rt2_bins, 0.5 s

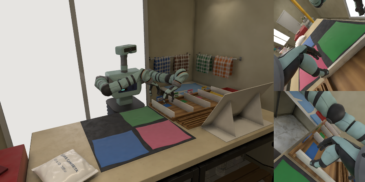R 415 96 113, 0 0 -100, 0 100 0, 45, tips 12 11 104, 18 69 105, 4 69 105. L 610 96 115, 0 0 -100, 0 100 0, 46, tips 12 -10 104, 18 -68 105, 3 -69 105. Base. Camera 1610 -599 589, -87 39 -31, 43 90 -5

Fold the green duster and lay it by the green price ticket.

0 128 127 128 128 128 128 111 128 128 128 128 128 128 128 128 128 128 127 128 128 128 128 110 128 128 128 128 128 128 128 128 128 118 34 129
